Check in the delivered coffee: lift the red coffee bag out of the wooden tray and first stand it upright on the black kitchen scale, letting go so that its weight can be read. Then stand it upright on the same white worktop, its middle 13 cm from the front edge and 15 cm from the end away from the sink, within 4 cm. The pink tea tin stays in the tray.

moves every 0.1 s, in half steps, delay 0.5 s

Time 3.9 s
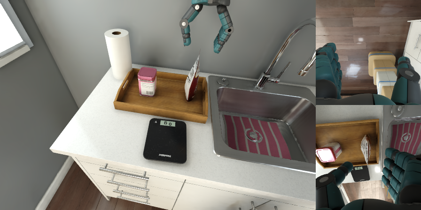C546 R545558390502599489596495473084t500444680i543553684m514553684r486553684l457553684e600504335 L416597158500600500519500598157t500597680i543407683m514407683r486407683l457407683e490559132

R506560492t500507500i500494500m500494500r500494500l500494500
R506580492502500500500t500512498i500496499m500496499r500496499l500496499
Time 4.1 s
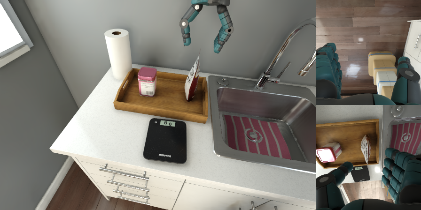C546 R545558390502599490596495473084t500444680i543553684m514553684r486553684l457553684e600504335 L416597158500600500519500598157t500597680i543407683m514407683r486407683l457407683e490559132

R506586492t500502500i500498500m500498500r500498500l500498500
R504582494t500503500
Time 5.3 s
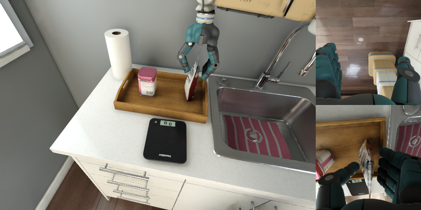C546 R545588389502600491596495473053t500460680i543539684m514539684r486539684l457539684e603518335 L416597158500600500519500598157t500597680i543407683m514407683r486407683l457407683e490559132

Rt500513500i500487500m500487500r500487500l500487500
Rt500499500i500488500m500488500r500488500l500488500
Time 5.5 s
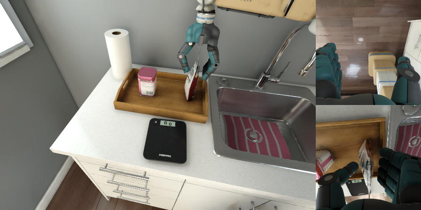C546 R545588390502600491596495473052t500460680i543537684m514537684r486537684l457537684e602518335 L416597158500600500519500598157t500597680i543407683m514407683r486407683l457407683e490559132

Rt500502499i500500499m500500499r500500499l500500499
Rt500511495i500501498m500501498r500501498l500501498
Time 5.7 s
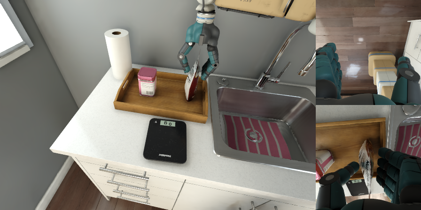C546 R545588390502600491596495473040t500465681i543531684m514531684r486531684l457531684e602518335 L416597158500600500519500598157t500597680i543407683m514407683r486407683l457407683e490559132

Rt500520492i500498497m500500498r500500498l500498497
Rt500521492i500495498m500496498r500496498l500495498
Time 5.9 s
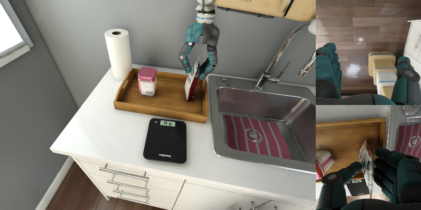C546 R545588390502600491596495473028t500471681i543525684m514525684r486525684l457525684e602518335 L416597158500600500519500598157t500597680i543407683m514407683r486407683l457407683e490559132

Rt500517494i500492498m500493498r500493498l500492498
Rm500492498r500492498
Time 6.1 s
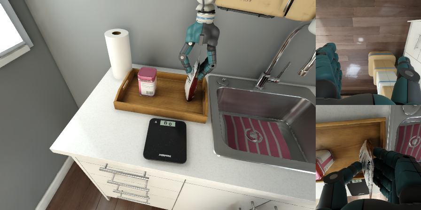C546 R545587390502600491596495473027t500468681i543522684m514522684r486522684l457522684e602518335 L416597158500600500519500598157t500597680i543407683m514407683r486407683l457407683e490559132

Rt500514496i500491498l500491498
Rm500492498r500492498
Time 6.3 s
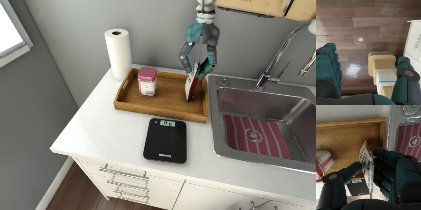C546 R545588390502600491596495473025t500473679i543524683m514524683r486524683l457524683e603518335 L416597158500600500519500598157t500597680i543407683m514407683r486407683l457407683e490559132

hold
hold
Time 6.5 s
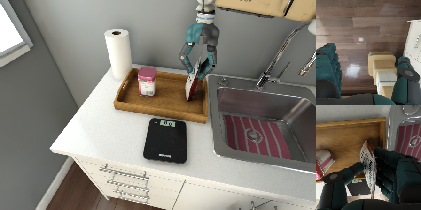C546 R545588390502600491596495473021t500476678i543523683m514523683r486523683l457523683e603518335 L416597158500600500519500598157t500597680i543407683m514407683r486407683l457407683e490559132

Rt500515495i500492497m500493498r500493498l500492497
hold
hold
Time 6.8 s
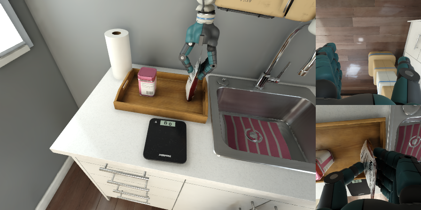C546 R545588390502600491596495473020t500476678i543522683m514522683r486522683l457522683e603518335 L416597158500600500519500598157t500597680i543407683m514407683r486407683l457407683e490559132

hold
hold
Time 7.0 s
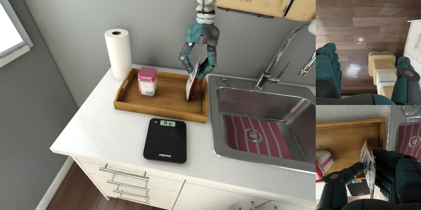C546 R545588390502600491596495473018t500477679i543521683m514521683r486521683l457521683e603518335 L416597158500600500519500598157t500597680i543407683m514407683r486407683l457407683e490559132

hold
hold
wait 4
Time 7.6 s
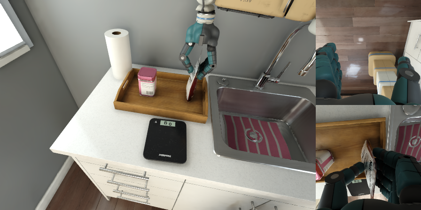C546 R545588390502600491596495473017t500478678i543521683m514521683r486521683l457521683e603518335 L416597158500600500519500598157t500597680i543407683m514407683r486407683l457407683e490559132

hold
Rt500513496i500492497m500493498r500493498l500492497
hold
R506492492
R509490490
R509488490
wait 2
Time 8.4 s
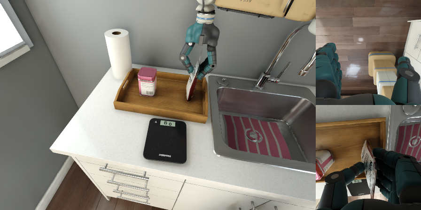C546 R545588390502600491596495473017t500478679i543520683m514520683r486520683l457520683e603518335 L416597158500600500519500598157t500597680i543407683m514407683r486407683l457407683e490559132

R506494494
hold
